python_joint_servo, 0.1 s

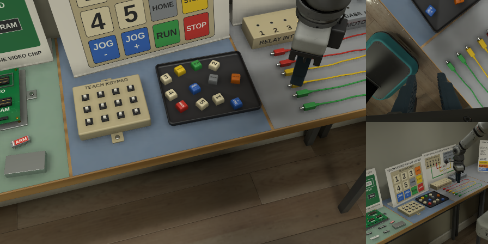R joints 7 13 122 0 45 -58, 469 -53 166, -1 0 -100, 78 -63 0, 29. Torso joints 433. Camera 89 281 685, 55 -17 -82, -33 -94 -2
arm.servo_j([0.126, 0.222, 2.134, -0.006, 0.790, -1.010])
arm.gripper.move(0.029)
torso.move(0.433)

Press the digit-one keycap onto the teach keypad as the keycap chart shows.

arm.servo_j([0.026, 0.343, 2.057, 0.003, 0.741, -1.222])
